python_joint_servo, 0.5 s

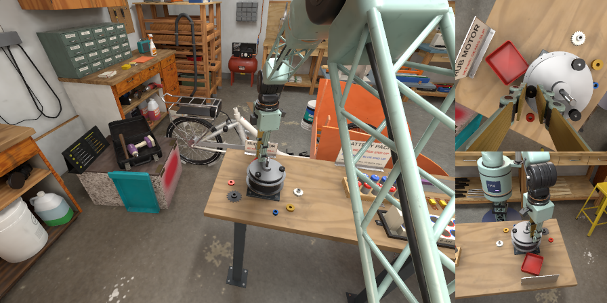R joints -25 43 87 0 49 84, 812 367 147, 0 0 -100, -86 -51 0, 23. Torso joints 148. Base. Camera 61 241 732, 74 29 -60, 36 -93 0
arm.servo_j([-0.438, 0.757, 1.525, 0.004, 0.863, 1.475])
arm.gripper.move(0.023)
torso.move(0.148)
base.move(0.000, 0.000, 0.000)

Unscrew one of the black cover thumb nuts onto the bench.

arm.servo_j([-0.439, 0.756, 1.523, 0.000, 0.866, 0.669])
arm.gripper.move(0.000)
